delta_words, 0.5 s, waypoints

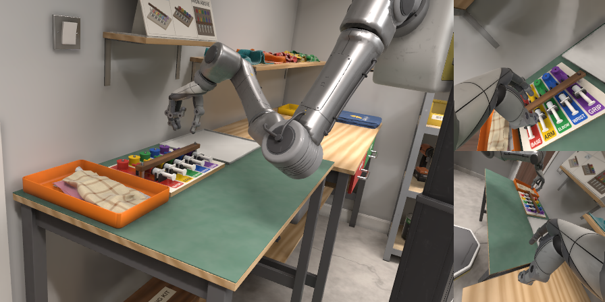R 441 205 1440, 0 100 -1, -92 0 -40, 47, tips 12 8 134, 16 94 136, 7 47 81, -11 43 71. L -93 272 1084, 1 100 1, 89 0 -46, 40, tips 14 -23 134, 25 -79 136, 7 -79 135, -11 -44 71. Base. Camera 434, 3 29 96, 99 -11 0

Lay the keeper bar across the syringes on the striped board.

R right 1 up 1 near 2 tipaway 0t500500500i500499500m500500500r500500500 L right 1 up 1 near 2 tipaway 0t500500500m500500500r500500499 B393500500
